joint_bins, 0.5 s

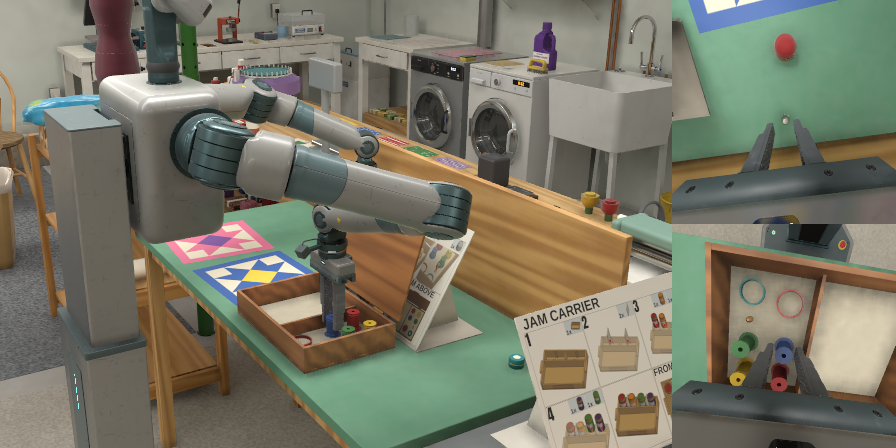R joints 73 24 -111 124 -119 76 -74, 396 -69 44, 0 0 -100, 0 100 0, 39. L joints 83 32 -113 55 101 -65 22, 747 353 69, 0 0 -100, 0 100 0, 36. Torso joints 808. Base. Camera -477 -1597 913, 47 81 -34, 87 -50 0

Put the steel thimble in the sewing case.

144 137 134 141 145 131 125 79 129 129 128 129 128 128 128 72 128 128 128 128
